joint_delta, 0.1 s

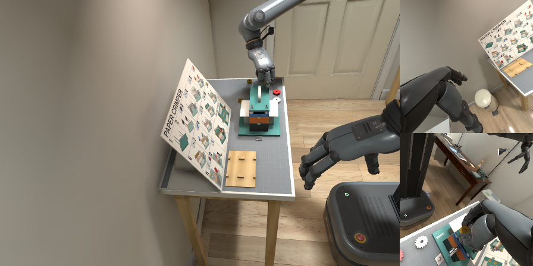R joints 65 54 -70 77 124 -75 -86, 568 -172 945, -3 3 -100, -38 92 4, 16, tips 17 30 123, 25 63 125, 6 62 124, -14 42 56. L joints -25 88 38 105 -92 67 -172, 478 426 1160, 0 0 -100, -100 -1 0, 96, tips 17 13 122, 29 -106 123, 6 -107 125, -18 -107 121. Torso joints 727. Base. Camera 642 778 1609, 17 -70 -69, -99 -10 -14

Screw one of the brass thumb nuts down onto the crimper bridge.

R455610492635523723683486t501512497i500495499m500493497r500500500 L501502498499501499500500 B500500500
